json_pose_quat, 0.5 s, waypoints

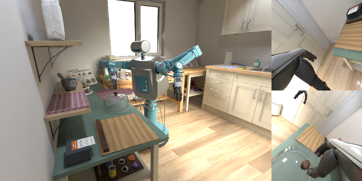R 499 -12 211, 0 0 -100, 50 86 0, 52, tips 15 13 124, 21 80 126, 4 80 125. L 349 531 210, 0 0 -100, -73 -68 0, 96, tips 15 12 123, 21 -106 124, 4 -106 125. Base. Camera 1211 1003 556, -66 -69 -30, -72 70 -2
{"right": {"position": [0.499, -0.012, 0.211], "rotation": [0.001, -0.261, -0.965, 0.001], "gripper": 0.052, "thumb": [0.015, 0.013, 0.124], "index": [0.021, 0.080, 0.126], "middle": [0.004, 0.080, 0.125]}, "left": {"position": [0.349, 0.531, 0.210], "rotation": [0.000, 0.917, -0.398, -0.001], "gripper": 0.096, "thumb": [0.015, 0.012, 0.123], "index": [0.021, -0.106, 0.124], "middle": [0.004, -0.106, 0.125]}, "base": [0.000, 0.000, 0.000]}

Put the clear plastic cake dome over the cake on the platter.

{"right": {"position": [0.494, -0.012, 0.174], "rotation": [0.001, -0.257, -0.966, 0.001], "gripper": 0.051, "thumb": [0.015, 0.015, 0.124], "index": [0.021, 0.079, 0.126]}}
